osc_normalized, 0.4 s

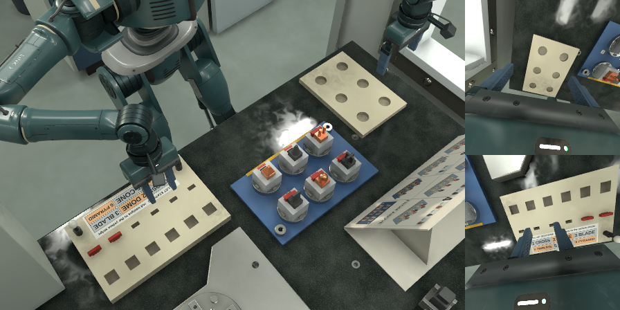R 406 -336 140, 18 -3 -98, -13 -99 1, 44. L 562 302 184, 0 0 -100, -8 -100 0, 110. Base. Camera 887 -568 1085, -39 36 -85, 71 71 -2

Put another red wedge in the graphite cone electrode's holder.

[-0.164, -0.548, -0.045, 0.007, 0.017, 0.003, 0.20, 0.000, 0.000, 0.000, 0.000, 0.000, 0.000, -1.00, 0.000, 0.000, 0.000]
